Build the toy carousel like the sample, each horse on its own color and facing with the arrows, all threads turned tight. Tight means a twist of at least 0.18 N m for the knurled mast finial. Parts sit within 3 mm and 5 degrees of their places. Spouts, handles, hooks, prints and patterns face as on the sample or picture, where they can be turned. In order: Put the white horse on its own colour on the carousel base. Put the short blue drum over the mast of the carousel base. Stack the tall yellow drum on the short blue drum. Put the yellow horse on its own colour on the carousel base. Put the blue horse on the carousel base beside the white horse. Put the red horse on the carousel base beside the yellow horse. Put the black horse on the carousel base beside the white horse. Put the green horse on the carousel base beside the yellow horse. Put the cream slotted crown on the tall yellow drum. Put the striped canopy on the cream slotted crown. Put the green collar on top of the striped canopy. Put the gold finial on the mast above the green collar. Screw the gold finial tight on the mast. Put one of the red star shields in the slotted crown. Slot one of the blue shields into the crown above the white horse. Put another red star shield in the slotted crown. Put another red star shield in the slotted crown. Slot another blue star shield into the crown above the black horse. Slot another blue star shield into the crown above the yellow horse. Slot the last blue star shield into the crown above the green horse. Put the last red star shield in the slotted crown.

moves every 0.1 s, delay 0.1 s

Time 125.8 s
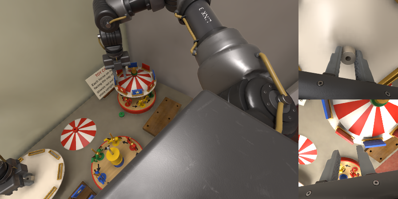C552 R464617377500600500596500529032e521525375 L376662272499600499438500578025e362559223

L552451513499505501500e510464529
L552450512499505500500e516462533
L552450512499506501500e519460535
L552451512499506501500e523462535
L552451513499506501500e527456535
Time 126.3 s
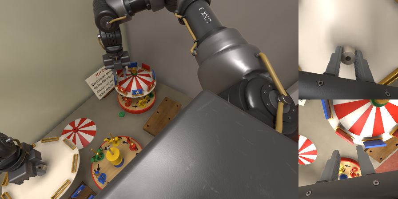C552 R464617376500600500596500529032e521526374 L401638278497600499445499584025e367543236

L552451513499505500500e535450535
L554453513499505500500e541447534
L558457514499505501500e545455535
L562468514499505501500e549470537
L566478516499505501500
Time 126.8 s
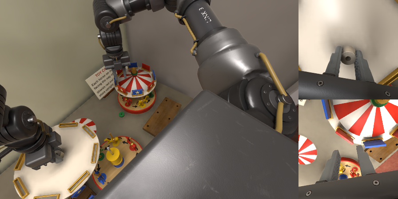C552 R464617377500600500596500529032e521526375 L427616284495600498453500588025e384521253

L567493516499505500500
L566504517499504500500
L556516513500503500500
L544521510
L524520505
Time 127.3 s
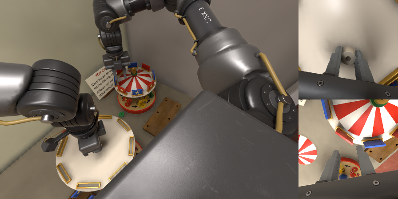C552 R464617376500600500596500529032e521525374 L457616292494600497459500591025e409519272

L509515502
L500508500
hold
hold
hold
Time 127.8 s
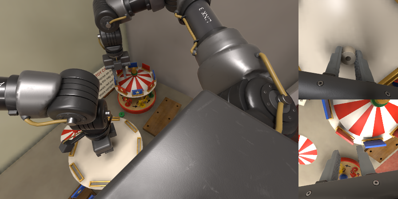C552 R464617376500600500596500529032e521525374 L461622293494600497459500591025e415524277

hold
R500500500
L499500500
L499502500
L500503500
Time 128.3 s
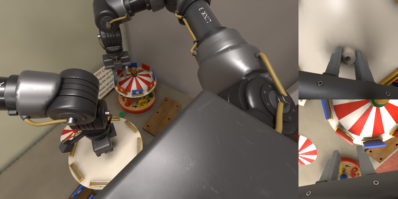C552 R464617377500600500596500529032e521526374 L461622293494600497459500591025e415524277

L501504500
L501504500
L501505500
L501506500
L501506500
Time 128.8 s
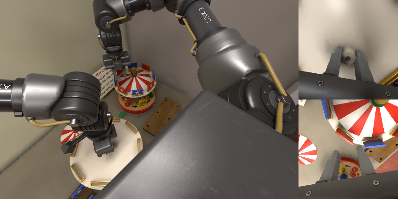C552 R464617377500600500596500529032e521526375 L461625293494600497459500591025e415526277

L501505501
L501503501
hold
hold
hold
L501502500502500497500
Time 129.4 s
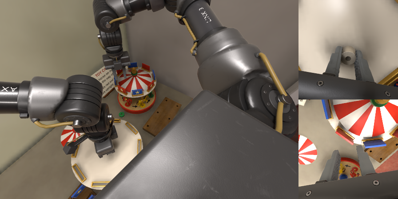C552 R464617377500600500596500529032e521526375 L461627293494600497459500591025e415528278

L500505500503500495500
L500511500502500495500
L500516500501500496500
L500524500
L500530500
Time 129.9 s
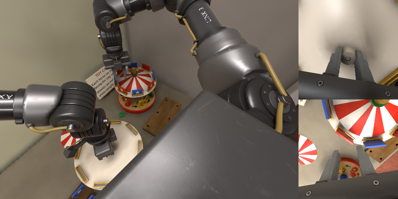C552 R464617377500600500596500529032e521526375 L461632293500600500459500591025e411532277

L500529500e505520505
L500522500
L500514500
L500509500
L500504500
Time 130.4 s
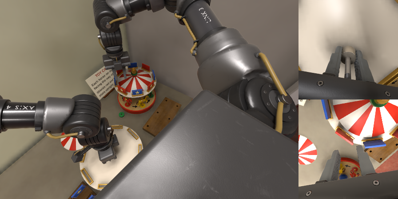C552 R464617377500600500596500529032e521526375 L461644293500600500459500591025e411542279

hold
hold
hold
L500500500500500500522
hold
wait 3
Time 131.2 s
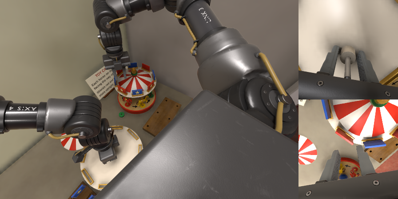C552 R464617377500600500596500529032e521526375 L461644293500600500459500591043e411543279

hold
L500499499
L500489499
L497478499
L483472497501499500500
L467476493501497498500
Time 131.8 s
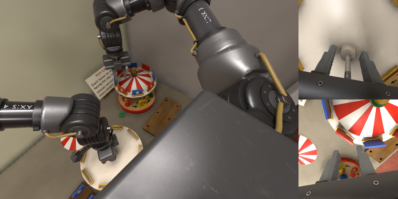C552 R464617377500600500596500529032e521526374 L461642293500600500459500591047e411540278

L449487490502494496500
L437499490503492494503
L433508496504490493500
L435511507504489492500
L440512523505488492500
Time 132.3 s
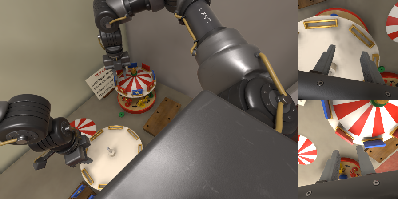C552 R464617377500600500596500529032e521526375 L437636290507600504450500586050e386536261

L448511538506488492500e475516471
L455511550506488492500e489516487
L460511557507488492500
L463511560507488493500
L464515559507488494500
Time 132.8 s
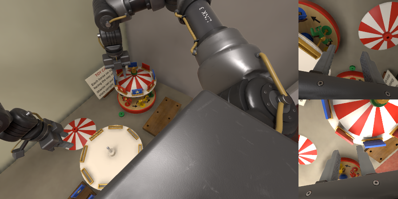C552 R464616377500600500596500529032e521525374 L412640308519597516433501575050e374544248

L468524555508489494500
L471535549508489494500
L480547536507490495500
L488553524505492497500
L496549511
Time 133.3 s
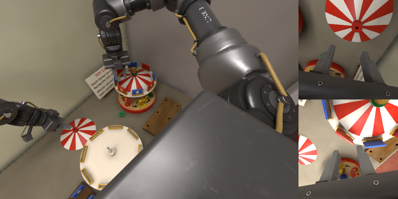C552 R464616377500600500596500529032e521525374 L396654332525592530421501561050e380561255

L501536505502498500500
L503519501
hold
L501501500
hold
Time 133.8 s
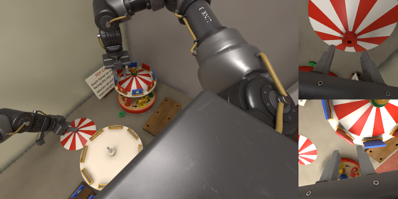C552 R464616377500600500596500529032e521525374 L395669335524591534418500558050e385573257

hold
L501507501
L502514501
L502518500
L500515500
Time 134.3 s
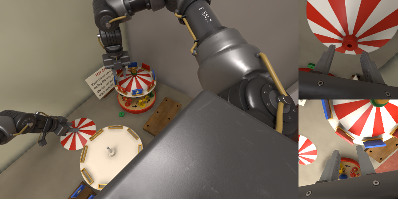C552 R464616377500600500596500529032e521525374 L395673335524591534418500558050e387575258

L500512499
L500508500
hold
hold
L500500500
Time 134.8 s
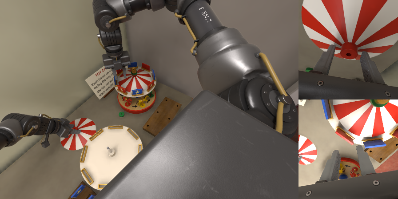C552 R464616377500600500596500529032e521525374 L395677335524591534418500558050e390579259

hold
hold
L500500500500500500471
hold
hold
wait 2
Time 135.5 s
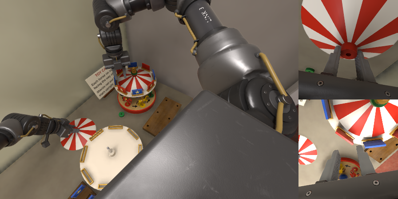C552 R464616377500600500596500529032e521525374 L395677335524591534418500558028e390579259

hold
L500493499
L501481499
L504464498
L510447494500499500500
L515436490500497500500
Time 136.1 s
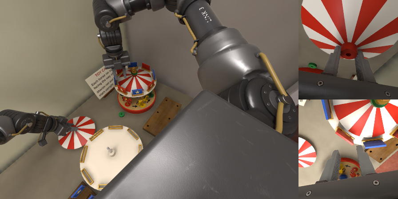C552 R464616376500600500596500529032e521525374 L396669334524591534418500557028e386574257

L519431487499496500500
L522430486499496500500
L522430487499496500500
L523431487499495500500
L524431486498494500500e496450492
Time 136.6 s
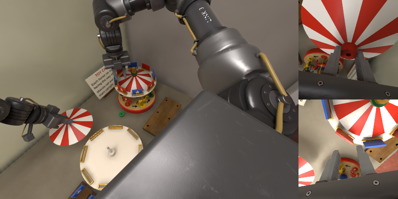C552 R464616377500600500596500529032e521525374 L406636329521591535414500552028e375552249

L530436482498495500500
L537443477498495500500
L547457471498495500500
L555471467499494501500
L560486464498494501500
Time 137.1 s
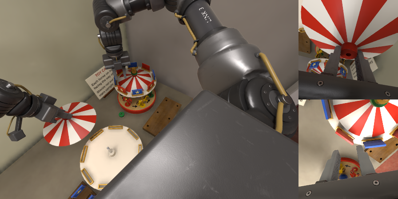C552 R464617377500600500596500529032e521525374 L423610318517592534410500543028e375532247

L563495462498495500500e523485523
L563502462498496500500e530487530
L563505462499496500500e538487535
L555511466499497500500e541495536
L543520474e536506532
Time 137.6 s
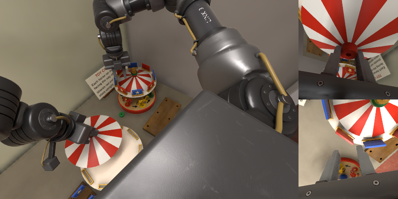C552 R464617377500600500596500529032e521526374 L450609302513593534407500536028e387525258

L526524484
L511521492
L502513497
L499506499
hold
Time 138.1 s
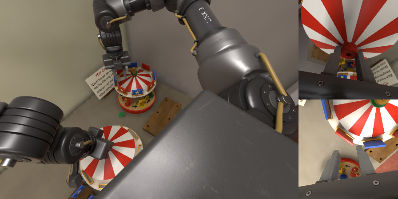C552 R464617377500600500596500529032e521525374 L462618295513593534406500535028e397530268

hold
hold
hold
hold
L499500500
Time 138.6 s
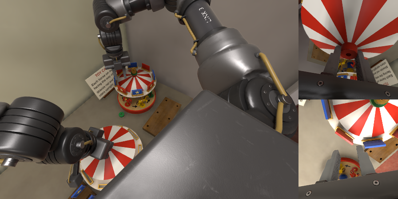C552 R464617377500600500596500529032e521525374 L462619295513593534406500535028e397530268

L500501500
L501503500
L501504500
L500505500
L500505500
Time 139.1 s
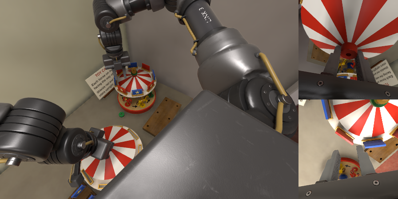C552 R464617377500600500596500529032e521525374 L462620295513593534406500535028e397532269

L500506501
L501506501
L501505501
L501503501
hold
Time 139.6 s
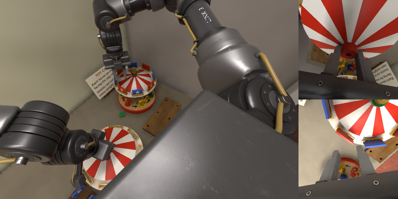C552 R464617377500600500596500529032e521525375 L462623295513593533406500535028e397535270

hold
hold
L500502501503500499500
L500505500505499498500
L500510500505499498500
L500514500504500499500
